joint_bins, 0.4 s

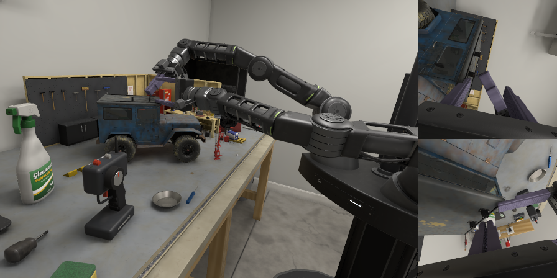R joints 28 46 -22 30 50 81 -79, 683 -493 283, 63 43 -64, -56 83 0, 4. L joints -23 100 83 40 21 -12 147, 649 -465 291, 58 -82 0, -1 -1 100, 71. Torso joints 575. Camera 802 453 409, -36 -88 -31, -93 35 8

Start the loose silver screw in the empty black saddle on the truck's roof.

128 127 128 131 128 127 126 10 128 128 128 128 128 128 128 173 128
